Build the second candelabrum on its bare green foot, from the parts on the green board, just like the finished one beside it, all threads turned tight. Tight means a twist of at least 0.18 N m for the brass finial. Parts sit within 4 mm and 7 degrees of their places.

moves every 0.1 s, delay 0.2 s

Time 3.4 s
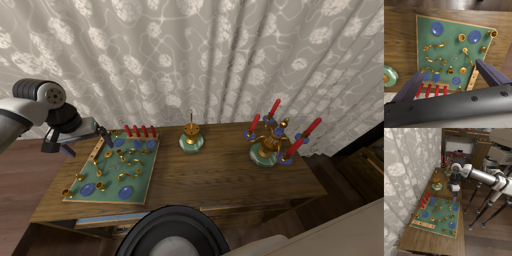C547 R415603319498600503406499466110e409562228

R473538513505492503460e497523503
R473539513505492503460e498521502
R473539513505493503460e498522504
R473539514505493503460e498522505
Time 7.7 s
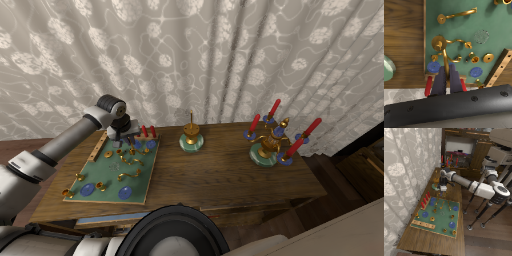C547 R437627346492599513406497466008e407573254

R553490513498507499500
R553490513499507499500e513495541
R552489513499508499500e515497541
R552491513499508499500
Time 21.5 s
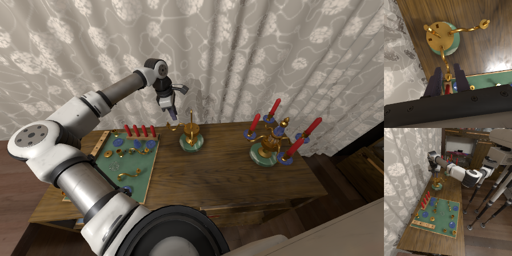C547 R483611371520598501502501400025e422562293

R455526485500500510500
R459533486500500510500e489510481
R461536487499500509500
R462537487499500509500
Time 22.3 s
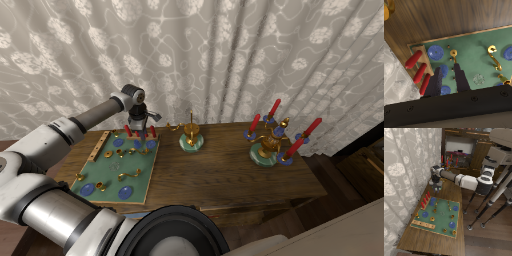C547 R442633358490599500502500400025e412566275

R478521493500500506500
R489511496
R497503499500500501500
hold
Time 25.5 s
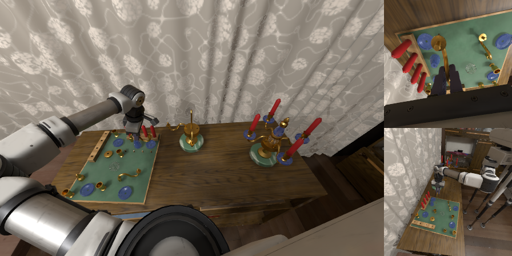C547 R441626353479598500502500400008e412559272

R552481497500500498500
R553481499500500497500
R553480501
R552481502499500498500
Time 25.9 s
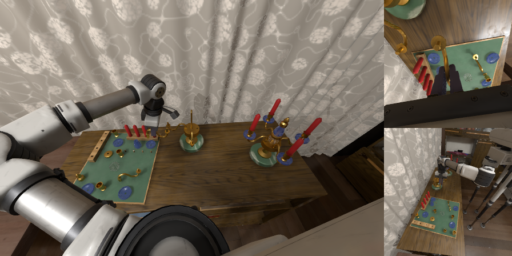C547 R463617351482598500502501400008e417554280

R552483505499500498500
R553486509500500497500
R552492515
R549499521500500498500
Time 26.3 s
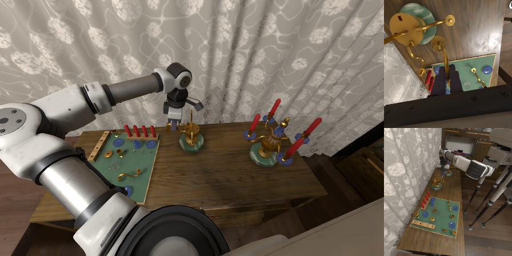C547 R486608351485599499502500400008e426549293

R542510530500500497500
R534521537501500497500
R526528539501500498500
R520532536501500498500
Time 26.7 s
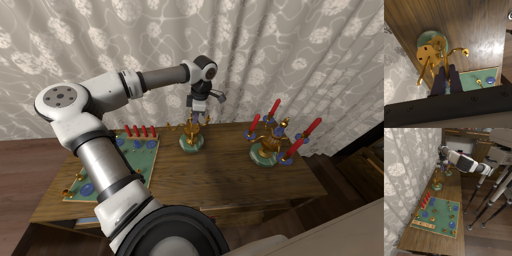C547 R507608360488599499503499400008e439549309

R512532524
R504528512
R500517504
hold
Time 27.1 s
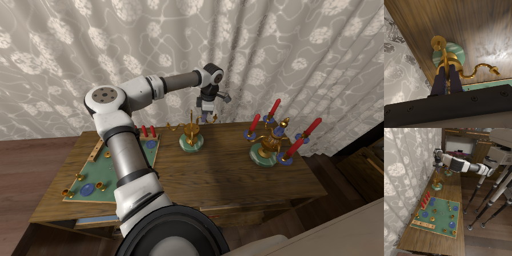C547 R517621374491600499503500400008e450557319

hold
hold
hold
hold
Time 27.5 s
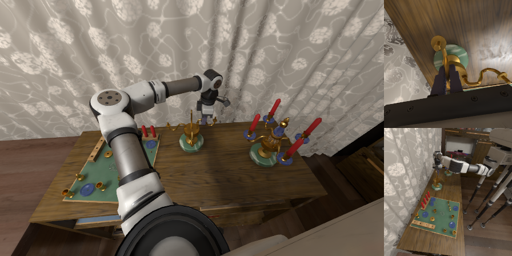C547 R517625375491600500503500400008e450560320

R500501500
R500502499
R500503499500501500500
R500503499
R500504499
R500504499
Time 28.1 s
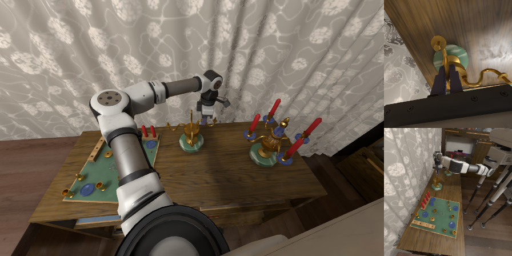C547 R517626375491600500502500400008e450560320

R500505500
R500505500
R500505500
R500505500
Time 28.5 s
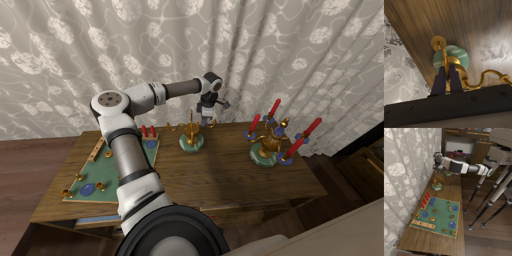C547 R517628375491600500502500400008e450561320

R500505500
R500505500
R500505500
R500505500
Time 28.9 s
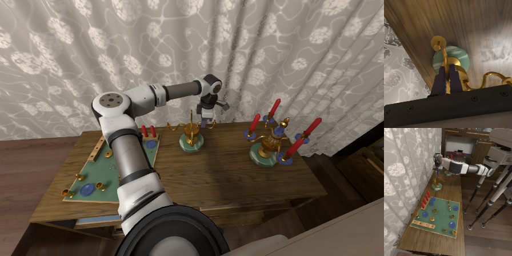C547 R517630375491600500502500400008e450562321

hold
hold
R500501500500500500517
hold
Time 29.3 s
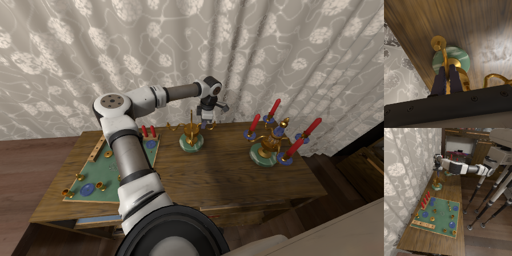C547 R517632375491600500502501400008e450563321

hold
hold
hold
hold
hold
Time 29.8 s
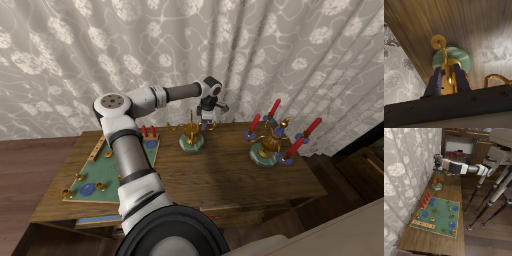C547 R517633375491600500502500400025e450563321

hold
R500487500
R500472500
R499459498
R496455494500499500500
R488462483500498500500
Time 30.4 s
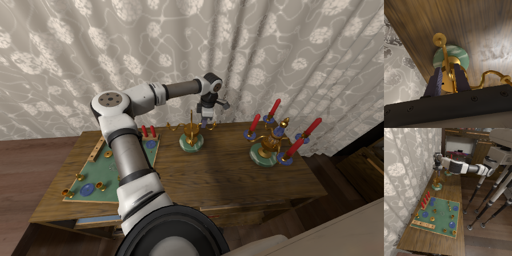C547 R517627375491600500502501400025e450560320

R480475470499497501500
R475492462499496502500e471494475
R472507459499496502500e468499472
R470515459499496501500e468502470
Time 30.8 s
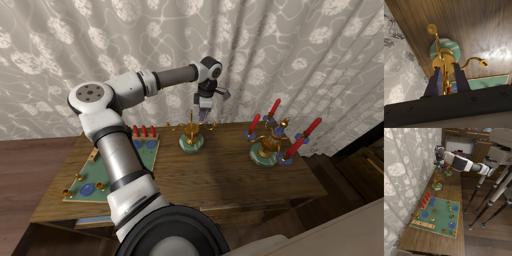C547 R512611367490600500504501400025e444551314

R469516461499496501500
R467517462499496502500
R466518464499496502500
R464518467499495502500
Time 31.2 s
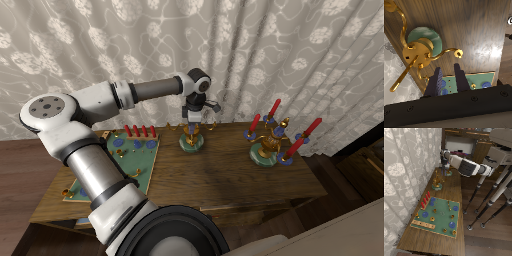C547 R499615350488599499510500401025e430551301

R462518469499496502500
R460519472499496501500
R458519475499496501500
R457519479499496502500
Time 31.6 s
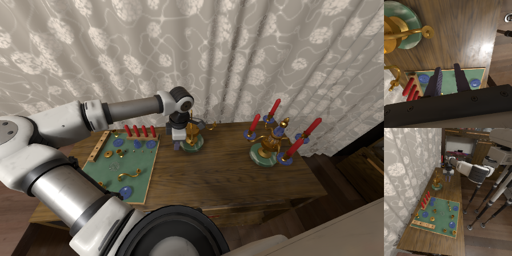C547 R483623336485599498517500401025e419553284

R456519482499496502500
R454519485499496502500
R453519487500496502500
R452518490500496502500
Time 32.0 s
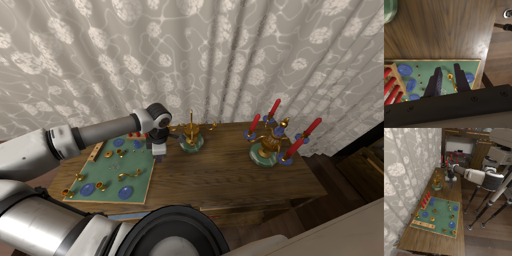C547 R464632326484599496523499403025e411556265

R452518492499496502500
R452518494499496502500e496510474
R454517494500496502500
R462514495500497502500
